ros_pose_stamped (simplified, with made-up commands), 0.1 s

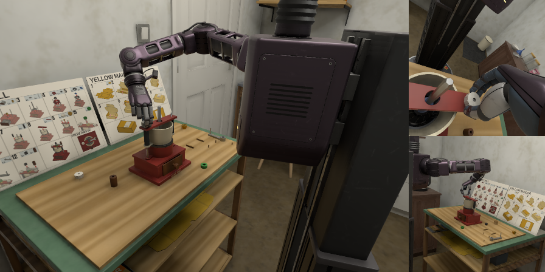R 427 -178 219, 0 1 -100, -65 76 0, 23, tips 13 20 105, 20 55 106, 6 56 106, -9 34 55, -18 33 50. Base. Camera 103 488 523, 17 -88 -43, -98 -22 5
pose: {position: {x: 0.4266, y: -0.1779, z: 0.2186}, orientation: {x: -0.347, y: 0.938, z: 0.002, w: 0.002}}
gripper: {position: 0.0227}
thumb: {thumb_x: 0.0130, thumb_y: 0.0200, thumb_z: 0.1052}
index: {index_x: 0.0202, index_y: 0.0549, index_z: 0.1059}
middle: {middle_x: 0.0056, middle_y: 0.0558, middle_z: 0.1058}
ring: {ring_x: -0.0087, ring_y: 0.0342, ring_z: 0.0553}
little: {little_x: -0.0182, little_y: 0.0331, little_z: 0.0502}
base: {forward: 0.0000, left: 0.0000, turn_left: 0.000}

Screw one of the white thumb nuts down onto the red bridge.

pose: {position: {x: 0.4266, y: -0.1779, z: 0.2187}, orientation: {x: -0.346, y: 0.938, z: 0.002, w: 0.002}}
gripper: {position: 0.0070}
thumb: {thumb_x: 0.0129, thumb_y: 0.0258, thumb_z: 0.1042}
index: {index_x: 0.0193, index_y: 0.0514, index_z: 0.1050}
middle: {middle_x: 0.0057, middle_y: 0.0532, middle_z: 0.1050}
little: {little_x: -0.0180, little_y: 0.0332, little_z: 0.0502}
base: {forward: -0.0001, left: 0.0001, turn_left: 0.000}
